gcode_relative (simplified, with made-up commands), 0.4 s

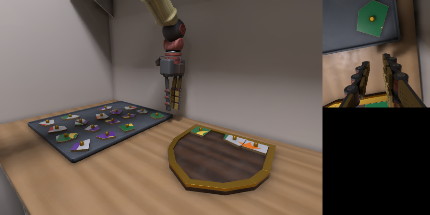R 741 -246 79, -1 -1 -100, 91 -40 0, 24. Base. Camera 127 -460 265, 88 37 -29, 39 -92 1

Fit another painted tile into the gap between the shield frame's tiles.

G91 G1 X22.3 Y59.6 Z-19.3 A-0.1 B-0.5 C3.1 S23.7
